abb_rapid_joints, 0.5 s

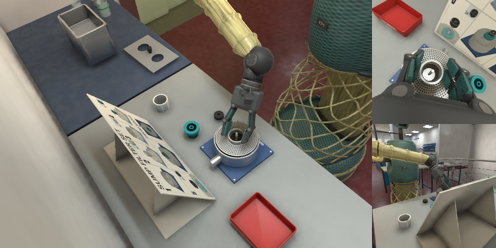R joints 100 12 78 109 -124 -58 -107, 695 270 112, 52 41 -75, 62 -79 -1, 55. Torso joints 571. Camera 958 750 875, -14 -60 -79, -93 36 -11
MoveAbsJ [100.4,12.3,78.0,108.8,-123.5,-58.5,-107.4], vmax, fine, tool0;
g_MoveTo 55.1;
Set_torso [571.3];

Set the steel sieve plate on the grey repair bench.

MoveAbsJ [103.4,6.4,81.7,106.6,-117.4,-59.2,-110.8], vmax, fine, tool0;
g_MoveTo 45.5;
Set_torso [570.0];
